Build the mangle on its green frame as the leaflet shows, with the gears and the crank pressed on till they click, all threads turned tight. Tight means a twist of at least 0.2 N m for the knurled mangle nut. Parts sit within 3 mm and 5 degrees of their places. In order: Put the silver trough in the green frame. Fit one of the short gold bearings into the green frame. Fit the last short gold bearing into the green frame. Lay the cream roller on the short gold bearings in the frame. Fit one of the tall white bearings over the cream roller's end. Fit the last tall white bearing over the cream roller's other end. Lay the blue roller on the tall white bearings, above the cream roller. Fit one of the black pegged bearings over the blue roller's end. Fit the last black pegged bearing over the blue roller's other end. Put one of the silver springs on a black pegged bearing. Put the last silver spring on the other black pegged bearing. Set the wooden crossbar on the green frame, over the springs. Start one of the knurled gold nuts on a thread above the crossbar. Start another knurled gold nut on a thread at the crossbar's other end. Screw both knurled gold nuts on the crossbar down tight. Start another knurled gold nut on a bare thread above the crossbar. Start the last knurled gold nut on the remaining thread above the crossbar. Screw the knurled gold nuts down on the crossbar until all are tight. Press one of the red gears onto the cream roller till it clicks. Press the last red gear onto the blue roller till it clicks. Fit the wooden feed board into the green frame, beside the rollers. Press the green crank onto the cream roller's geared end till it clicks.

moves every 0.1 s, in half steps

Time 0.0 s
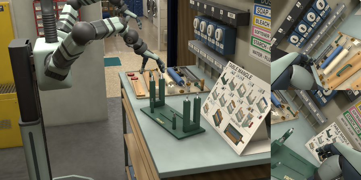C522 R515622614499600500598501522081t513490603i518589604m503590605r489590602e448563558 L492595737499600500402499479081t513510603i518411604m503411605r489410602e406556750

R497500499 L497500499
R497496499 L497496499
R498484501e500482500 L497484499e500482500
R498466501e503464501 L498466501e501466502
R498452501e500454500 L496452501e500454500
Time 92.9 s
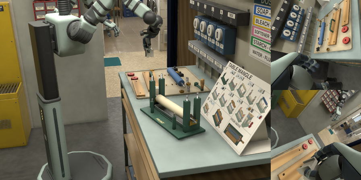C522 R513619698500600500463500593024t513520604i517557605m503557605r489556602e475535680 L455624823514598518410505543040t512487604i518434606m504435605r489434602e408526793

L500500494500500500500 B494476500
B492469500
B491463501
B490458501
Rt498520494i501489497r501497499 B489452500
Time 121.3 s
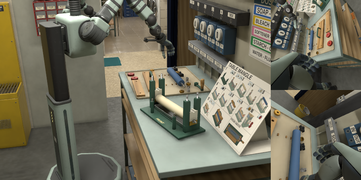C522 R546640738515598488562500578053t513507605i517572605m503572605r489572602e482539716 L437624827511598517419499559040t512487605i518434605m503434606r489434602e411524800

R524530516508534506500e518524511
R523530514508534504500e525522501
R523530514508534504500
R523530514509534503500
R523528514509534503500
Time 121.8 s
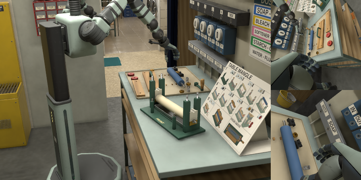C522 R552648743507599491584499555053t513507605i517572605m503572605r489572602e488545718 L437624827511598517419499559040t512487605i518434605m503434606r489434602e411524800

R523528514509536503500
R521530514509536503500
R521530512508534504500
R521528512508530504500
R518522509507524502500
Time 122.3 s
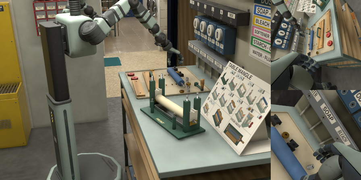C522 R558655747501600497596500528053t513507605i517572605m503572605r489572602e492554722 L437624827511598517419499559040t512487605i518434605m503434606r489434602e411524800

R510516505505518503500
R504508501503510501500
R500502500
hold
hold
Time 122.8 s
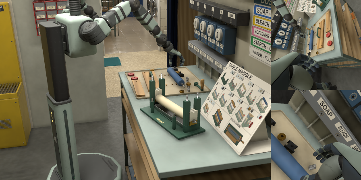C522 R560658748500600500598500517053t513507605i517572605m503572605r489572602e493557723 L437624827511598517419499559040t512487605i518434605m503434606r489434602e411524800

R499518503
R500540506
R501562510499500498500
R501572510
R498568507
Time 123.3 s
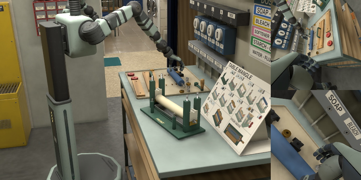C522 R560669750500600500598500517053t513507605i517572605m503572605r489572602e496566725 L437624827511598517419499559040t512487605i518434605m503434606r489434602e411524800

R499556503
R497542499
R497528499
R499514498
hold
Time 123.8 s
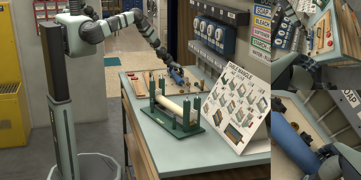C522 R560679751501600500598499517053t513507605i517572605m503572605r489572602e497575726 L437624827511598517419499559040t512487605i518434605m503434606r489434602e411524800

hold
hold
Rt500501500i500497500m500496500r500497500
Rt500503500i500495500m500495500r500495500
Rm500495500r500495500
Rt500503500i500495500m500495500r500495500
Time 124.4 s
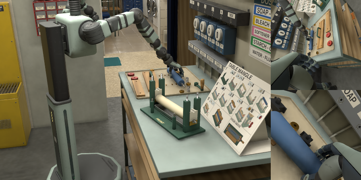C522 R560679751501600500598499517046t513509605i517567605m503567606r490567602e497575726 L437624827511598517419499559040t512487605i518434605m503434606r489434602e411524800

Rt500503500i500495500m500495500r500495500
Rt500503500i500495500m500495500r500495500
Rt500503500i500495500m500494500r500495500
Rt500504499i500498499m500498499r500499500
Rt501517497i500492498m500496498r500498500
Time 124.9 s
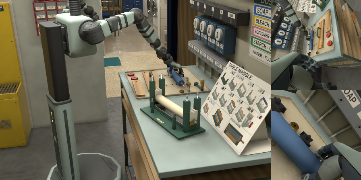C522 R560679751501600500598499518040t513510605i517563605m503563606r489563602e497575726 L437624827511598517419499559040t512487605i518434605m503434606r489434602e411524800

Rt502528493i500486497m500493497r500496499
R497490499t502531491i500484496m500491497
R497472499t502532491i500482496m500489497r500495499
R500442500t502531491i499481495m501488497
R499414498
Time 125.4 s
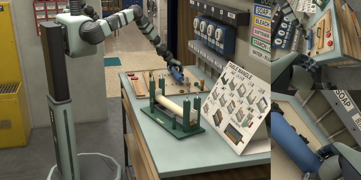C522 R560672751501600500598500517037t514512605i517562605m503562605r489563602e496570726 L437624827511598517419499559040t512487605i518434605m503434606r489434602e411524800

R493398485500498500500
R484400463500494500500
R475416439500492500500
R466436418500490500500
R461448407500488500500
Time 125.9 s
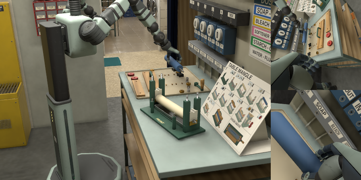C522 R554650737501600499597499524037t514512605i517562605m504562605r489562602e491548717 L437624827511598517419499559040t512487605i518434605m503434606r489434602e411524800

R458450406500486500500
R458450406500486500500e480442437
R460450406500486500500t500532490m500490497r501495499
R460452406500488500500
R461452407501488502500
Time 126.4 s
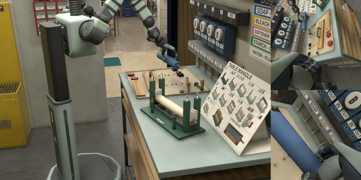C522 R544638712501600500593499536037t514512605i517562605m503562605r490562602e485532699 L437624827511598517419499559040t512487605i518434605m503434606r489434602e411524800

R461452407501486502500
R458450406500486500500
R459452408500488500500
R460454412499488503500t499532491e453476450
R464460423499488503500e462484487
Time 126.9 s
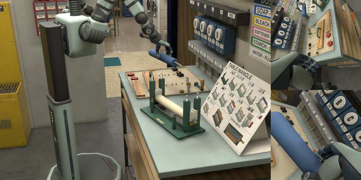C522 R534626688500600500589500546037t514512605i517562605m503562605r490562602e475522677 L437623826511598517419499559040t512487605i518434605m503434606r489434602e411524800

R474468443500490500500e475488501
R483478465e486494502
hold
R496496495498500501500
hold
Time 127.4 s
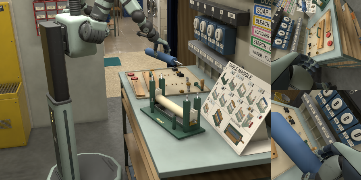C522 R531623682500600500587499550037t513512605i517562605m503562605r490562602e471521677 L437624827511598517419499559040t512487605i518434605m503434606r489434602e411524800

hold
R499498477e507506496
R504500451e520510490
R509502422e536518487
R512502404e547526483
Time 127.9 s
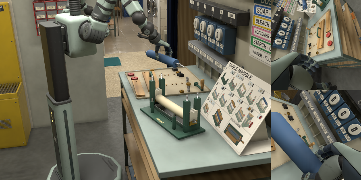C522 R533624670500600500587500550037t513512605i517562605m503562605r490562602e475523676 L437624827511598517419499559040t512487605i518434605m503434606r489434602e411524800

R512502396500502500500e551534474
R511502394e539532450
R510502392e527530431
R510502392e527536433
R511504394e523540432
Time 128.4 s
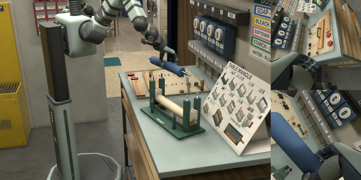C522 R536625644500600500587499549037t513512605i517562605m503562605r490562602e486531663 L437623826511598517419499559040t512487605i518434605m503434606r489434602e411524801

R512504396501502502500e513540427
R512502396e513546427
R510502396e509550426
R510506403
R509514415
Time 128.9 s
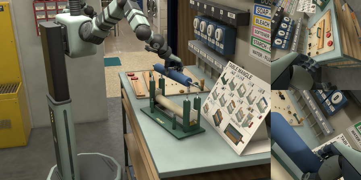C522 R540628614499600501588500548037t513512605i517562605m503562605r490562602e488544643 L437623826511598517419499559040t512487605i518434605m503434606r489434602e411524800

R506534444e505552450
R501554475e520552471
R501564496
R498564501499502498500
R496552501
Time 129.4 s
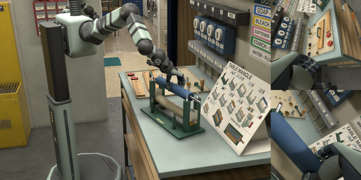C522 R541644608499600501588500548037t513512605i517562605m503562605r490562602e491556634 L437624827511598517419499559040t512487605i518434605m503434606r489434602e411524800

R496538501
R496518501
hold
hold
hold
